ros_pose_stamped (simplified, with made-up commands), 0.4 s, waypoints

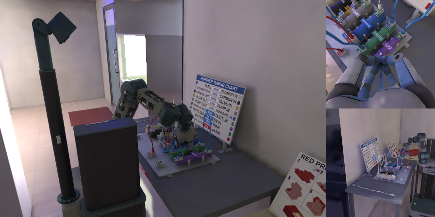R 11 -432 157, 46 -34 -82, -89 -11 -45, 8, tips 0 -11 157, 13 0 156, 0 16 158, -14 0 158. Base. Camera -972 126 728, 87 -38 -32, -40 -91 -2
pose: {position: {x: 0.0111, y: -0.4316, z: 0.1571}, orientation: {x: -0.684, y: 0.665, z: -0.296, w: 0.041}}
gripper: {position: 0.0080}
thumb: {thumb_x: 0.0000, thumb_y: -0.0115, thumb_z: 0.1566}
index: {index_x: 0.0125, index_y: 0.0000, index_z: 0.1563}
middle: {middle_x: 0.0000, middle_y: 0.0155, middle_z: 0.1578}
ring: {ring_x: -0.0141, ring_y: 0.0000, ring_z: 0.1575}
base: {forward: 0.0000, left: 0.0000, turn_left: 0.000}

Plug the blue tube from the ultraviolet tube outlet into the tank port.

pose: {position: {x: 0.0235, y: -0.4056, z: 0.1567}, orientation: {x: -0.869, y: 0.381, z: -0.313, w: -0.049}}
gripper: {position: 0.0000}
thumb: {thumb_x: 0.0000, thumb_y: -0.0011, thumb_z: 0.1510}
index: {index_x: -0.0030, index_y: 0.0000, index_z: 0.1476}
middle: {middle_x: 0.0000, middle_y: -0.0044, middle_z: 0.1469}
ring: {ring_x: 0.0047, ring_y: 0.0000, ring_z: 0.1473}
base: {forward: -0.0002, left: 0.0000, turn_left: 0.000}
